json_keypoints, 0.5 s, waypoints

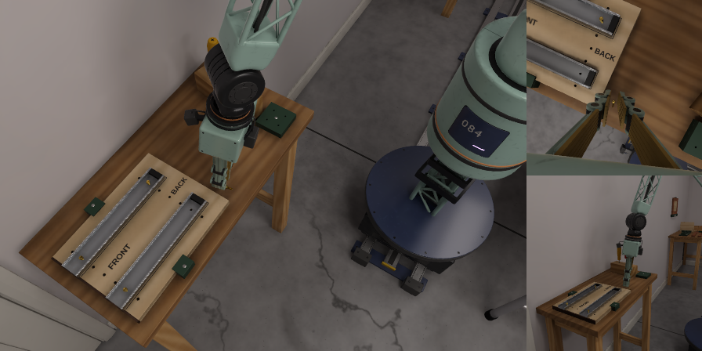R 695 -366 47, 13 -9 -99, -88 -48 -7, 17. Base. Camera 973 46 907, -35 -35 -87, -70 71 0
{"arm": {"points": [679.8, -355.2, 165.4, 711.0, -356.8, 48.1, 678.8, -374.4, 45.5]}, "base": [0.0, 0.0, 0.000]}

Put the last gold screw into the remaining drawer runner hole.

{"arm": {"points": [679.5, -353.9, 146.1, 711.0, -355.4, 28.9, 678.8, -373.0, 26.3]}, "base": [0.1, -0.1, 0.000]}
